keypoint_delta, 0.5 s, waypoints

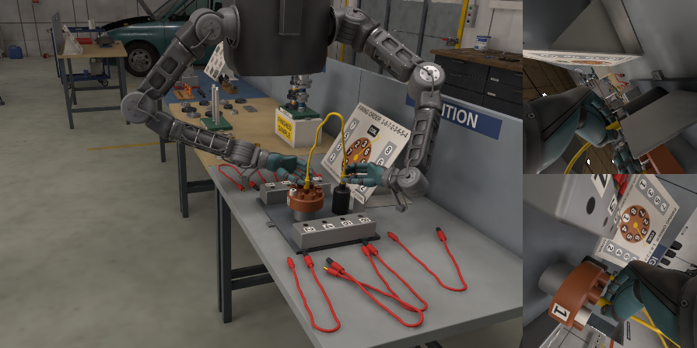R 148 565 1279, 64 21 -74, 74 8 67, 12, tips 15 31 125, 20 57 126, 4 58 125, -13 57 123. L 282 567 1310, -97 16 19, -20 -4 -98, 12, tips 16 -34 124, 21 -62 127, 4 -61 125, -13 -58 122. Base. Camera 1500, 1 39 92, 100 -2 0

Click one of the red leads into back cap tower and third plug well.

R500501501488498489513501513t500494500i501511499m500510500r500512499 L501500500496499487502500515t500508500i500494499m500494501r500490500 B500500500
